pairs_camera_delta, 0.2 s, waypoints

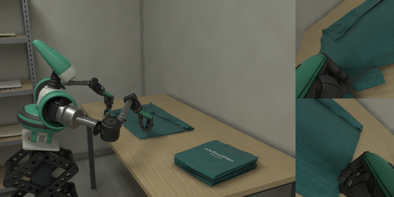R -19 183 1834, -5 97 24, 92 -5 38, 1, tips 14 39 124, 22 56 127, 4 54 126, -12 56 122, -28 58 110. L -280 66 2199, 3 97 26, -80 17 -57, 0, tips 15 -40 125, 21 -52 126, 5 -49 126, -12 -47 121, -27 -49 110. Base. Camera 707, -2 -97 -26

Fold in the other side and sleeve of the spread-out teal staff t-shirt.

R: position x=-1 y=+4 z=+1 rotation rx=+0.1 ry=+0.2 rz=-0.7 grip=+39 thumb thumb_x=+0 thumb_y=-23 thumb_z=+0 index index_x=-1 index_y=+16 index_z=-1 middle middle_x=+0 middle_y=+17 middle_z=-1 ring ring_x=+0 ring_y=+18 ring_z=+0 little little_x=+0 little_y=+18 little_z=+0 | L: position x=+0 y=+0 z=+0 thumb thumb_x=+6 thumb_y=-41 thumb_z=-24 index index_x=-2 index_y=+24 index_z=-12 middle middle_x=+0 middle_y=+13 middle_z=-7 ring ring_x=+0 ring_y=+0 ring_z=+0 little little_x=+0 little_y=+0 little_z=+0 | base forward=+0 left=+0 turn_left=+0.0
